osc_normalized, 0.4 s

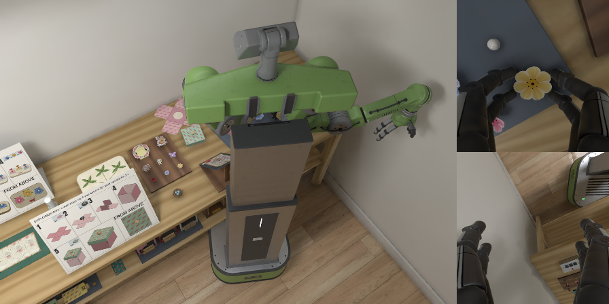R 79 -609 253, 0 0 -100, 0 100 0, 126, tips 18 -74 147, 18 74 147, -18 74 147, -18 -74 147. L 411 -210 21, 0 0 -100, -11 -99 0, 46, tips 18 31 147, 18 -31 147, -18 -32 146, -18 31 147. Base. Camera -792 218 1602, 54 -7 -84, -12 -99 0

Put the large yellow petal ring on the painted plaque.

[0.000, 0.000, 0.000, 0.000, 0.000, 0.000, -1.00, 0.000, 0.000, 0.000, 0.000, 0.000, 0.000, 0.000, 0.000, 0.000, 0.000, 0.000, 0.000, 0.001, 0.003, 0.032, 0.000, 0.000, 0.000, 0.30, 0.000, 0.000, 0.000, 0.000, 0.009, -0.002, 0.000, 0.006, 0.001, 0.000, -0.009, -0.002, 0.000, 0.000, 0.000]
